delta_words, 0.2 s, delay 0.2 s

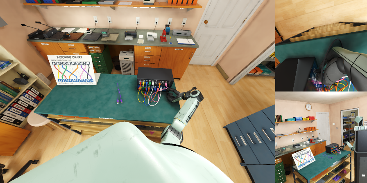R 291 691 544, -63 13 77, -2 98 -18, 6, tips 20 38 148, 21 74 149, 8 53 89, -13 48 79. Base. Head 59 52. Camera 1606, 0 79 62, 100 0 0

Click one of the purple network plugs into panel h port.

R right 0 close 6t500507499i501495499m500499498r500500499
